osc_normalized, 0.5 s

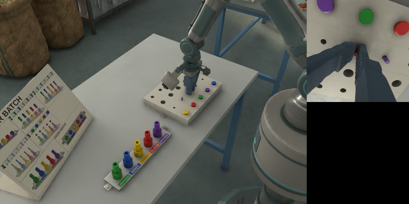R 495 -122 48, 0 0 -100, 26 97 1, 7. Base. Camera 220 849 929, 31 -66 -68, -92 -39 -4

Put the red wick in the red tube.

[0.004, 0.006, 0.149, 0.004, 0.004, 0.000, 0.91, 0.000, 0.000, 0.000]
